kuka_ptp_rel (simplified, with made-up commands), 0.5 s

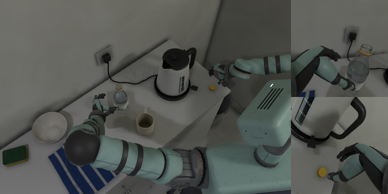R joints 98 46 -97 102 -141 54 -123, 538 -35 92, 0 0 -100, 89 45 1, 44, tips 13 11 105, 18 67 105, 4 68 105. L joints 7 126 -50 121 -63 -32 -109, 418 459 155, 49 -59 -64, -77 -64 0, 74, tips 13 4 105, 18 -82 105, 4 -82 105. Torso joints 226. Camera -175 359 1163, 51 -5 -86, -9 -100 0

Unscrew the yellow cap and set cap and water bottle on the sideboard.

R: PTP_REL {A1 4.36, A2 2.30, A3 1.08, A4 1.59, A5 5.74, A6 1.64, A7 -3.55}
R: GRIP(44.2)
L: PTP_REL {A1 2.59, A2 7.06, A3 -5.20, A4 0.02, A5 -10.22, A6 -3.23, A7 15.23}
L: GRIP(74.2)
